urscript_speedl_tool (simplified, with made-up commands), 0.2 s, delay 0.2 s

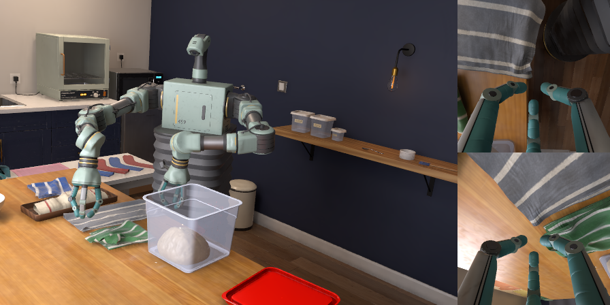R -420 611 1403, 0 95 -30, 93 -11 -35, 26, tips 0 -21 147, 18 10 147, -18 11 147. L -153 628 1603, -11 99 9, 23 -6 97, 28, tips 0 22 147, 19 -11 146, -19 -11 147. Base. Camera 1579, 2 25 97, 100 -9 0

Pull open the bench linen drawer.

right: speedl(in_tool([0.007, -0.016, -0.082, 0.04, -0.03, -0.18]), a=5)
right: rq_move(209)
right: set_thumb([0.000, 0.000, 0.000])
right: set_index([0.000, 0.000, 0.000])
right: set_middle([0.000, 0.000, 0.000])
left: speedl(in_tool([-0.016, 0.006, -0.077, 0.09, -0.04, -0.10]), a=5)
left: rq_move(204)
left: set_thumb([0.000, 0.000, 0.000])
left: set_index([0.000, 0.000, 0.000])
left: set_middle([0.000, 0.000, 0.000])
set_base([0.000, 0.000, 0.00])
